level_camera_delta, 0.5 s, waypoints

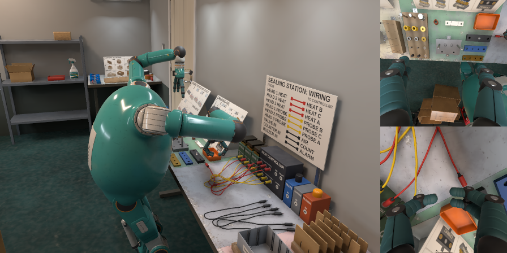R 147 670 1389, 7 100 -3, -97 7 22, 21, tips 0 -19 129, 12 18 130, -12 19 130. L -59 397 1692, 0 100 0, 31 0 -95, 126, tips 0 75 145, 12 -74 147, -12 -74 147. Base. Camera 733, 0 34 94, 100 -1 0

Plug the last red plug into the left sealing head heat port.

R459502496500435508499t500500500i500500500m500500500 L500500500 B500500500
